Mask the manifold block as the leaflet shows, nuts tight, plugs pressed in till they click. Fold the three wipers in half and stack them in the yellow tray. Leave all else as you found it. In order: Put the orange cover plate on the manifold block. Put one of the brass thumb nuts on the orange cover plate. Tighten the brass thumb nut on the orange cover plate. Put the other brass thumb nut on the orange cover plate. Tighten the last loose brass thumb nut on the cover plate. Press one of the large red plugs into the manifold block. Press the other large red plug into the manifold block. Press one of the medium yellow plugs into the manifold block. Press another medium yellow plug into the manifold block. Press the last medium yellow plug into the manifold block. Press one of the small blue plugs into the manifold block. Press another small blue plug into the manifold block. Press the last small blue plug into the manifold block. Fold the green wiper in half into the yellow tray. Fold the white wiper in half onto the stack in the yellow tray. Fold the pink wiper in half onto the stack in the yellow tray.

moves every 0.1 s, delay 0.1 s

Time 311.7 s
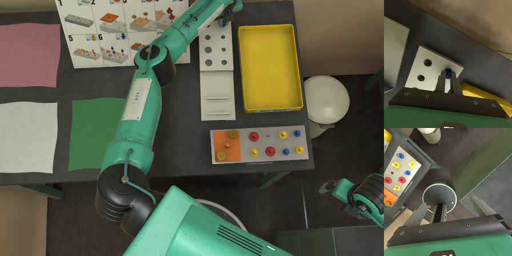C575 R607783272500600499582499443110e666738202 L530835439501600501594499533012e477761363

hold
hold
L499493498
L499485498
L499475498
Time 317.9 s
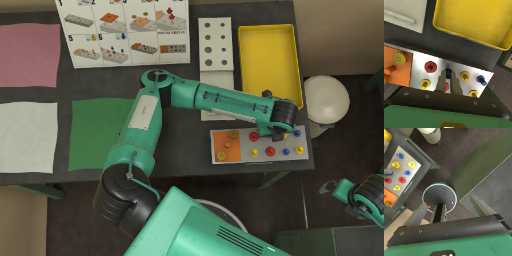C575 R607783272500600499582499443110e666738202 L567827332500600501599500517011e477781353

hold
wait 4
L499500500500500500500
L499501500
L499502500
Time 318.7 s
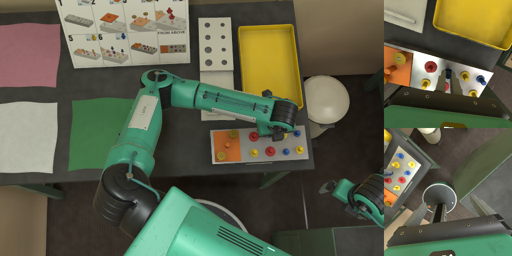C575 R607783272500600499582499443110e666738202 L567827332500600500599500517011e477781353

L499503500
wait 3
L499502500
L500502500
L499502499
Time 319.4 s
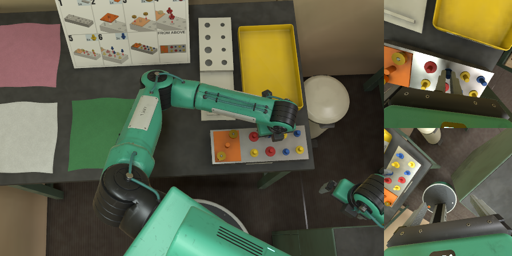C575 R607783272500600499582499443110e666738202 L567827332500600500599500517011e477781353

L499502500
hold
L499502500
hold
L499503500
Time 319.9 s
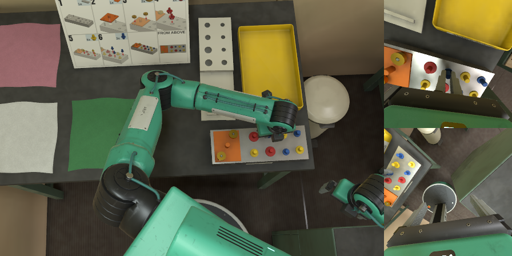C575 R607783272500600499582499443110e666738202 L567828332500600500599500517011e477781353

L499504500
L498504500
L498505500
L498506500
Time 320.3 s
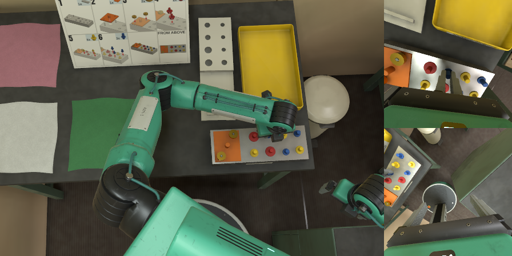C575 R607783272500600499582499443110e666738202 L567828332500600501599500517011e477781353

L498507500
L498507500
L498508499
hold
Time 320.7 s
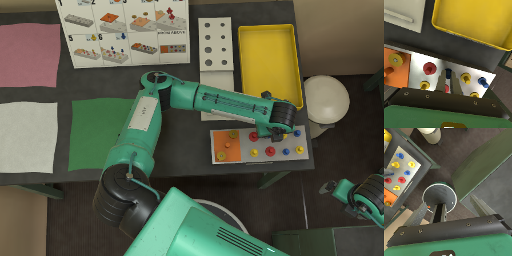C575 R607783272500600499582499443110e666738202 L567829332500600501599500517011e477782352

L498506499
L498507499
L498508499
L498509500500500501500
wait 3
